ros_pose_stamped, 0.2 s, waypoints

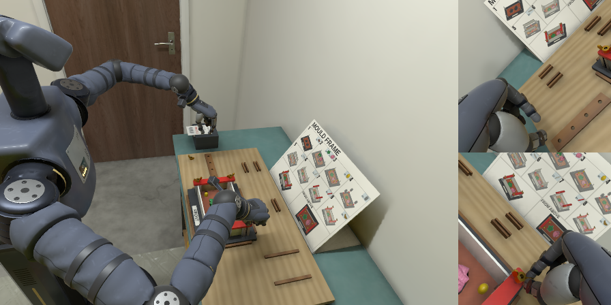R 587 -127 113, 7 11 -99, 94 32 10, 0, tips 15 39 124, 17 51 125, 6 44 66, -9 40 59, -20 37 57. L 520 295 184, 0 0 -100, -98 22 0, 4, tips 15 -33 124, 16 -61 126, 6 -43 74, -10 -40 66, -21 -39 59. Base. Camera 328 -667 847, 23 75 -62, 97 -24 7
right_pose: {position: {x: 0.5870, y: -0.1271, z: 0.1126}, orientation: {x: -0.580, y: -0.812, z: -0.064, w: 0.003}}
right_gripper: {position: 0.0000}
right_thumb: {thumb_x: 0.0148, thumb_y: 0.0388, thumb_z: 0.1237}
right_index: {index_x: 0.0166, index_y: 0.0515, index_z: 0.1255}
right_middle: {middle_x: 0.0060, middle_y: 0.0440, middle_z: 0.0662}
right_ring: {ring_x: -0.0094, ring_y: 0.0398, ring_z: 0.0595}
right_little: {little_x: -0.0200, little_y: 0.0373, little_z: 0.0571}
left_pose: {position: {x: 0.5201, y: 0.2948, z: 0.1835}, orientation: {x: 0.624, y: -0.781, z: 0.000, w: 0.003}}
left_gripper: {position: 0.0037}
left_thumb: {thumb_x: 0.0148, thumb_y: -0.0332, thumb_z: 0.1243}
left_index: {index_x: 0.0155, index_y: -0.0606, index_z: 0.1258}
left_middle: {middle_x: 0.0065, middle_y: -0.0432, middle_z: 0.0739}
left_ring: {ring_x: -0.0098, ring_y: -0.0401, ring_z: 0.0660}
left_little: {little_x: -0.0211, little_y: -0.0389, little_z: 0.0591}
base: {forward: 0.0000, left: 0.0000, turn_left: 0.000}

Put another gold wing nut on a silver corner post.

right_pose: {position: {x: 0.5882, y: -0.1274, z: 0.1116}, orientation: {x: -0.580, y: -0.812, z: -0.063, w: 0.003}}
right_gripper: {position: 0.0002}
right_thumb: {thumb_x: 0.0169, thumb_y: 0.0521, thumb_z: 0.1191}
right_index: {index_x: 0.0188, index_y: 0.0379, index_z: 0.1201}
right_middle: {middle_x: 0.0059, middle_y: 0.0440, middle_z: 0.0661}
right_ring: {ring_x: -0.0096, ring_y: 0.0400, ring_z: 0.0595}
right_little: {little_x: -0.0194, little_y: 0.0372, little_z: 0.0575}
left_pose: {position: {x: 0.5201, y: 0.2949, z: 0.1835}, orientation: {x: 0.624, y: -0.781, z: 0.000, w: 0.003}}
left_thumb: {thumb_x: 0.0148, thumb_y: -0.0339, thumb_z: 0.1243}
left_index: {index_x: 0.0156, index_y: -0.0611, index_z: 0.1256}
left_middle: {middle_x: 0.0064, middle_y: -0.0432, middle_z: 0.0733}
left_ring: {ring_x: -0.0098, ring_y: -0.0401, ring_z: 0.0661}
left_little: {little_x: -0.0208, little_y: -0.0390, little_z: 0.0591}
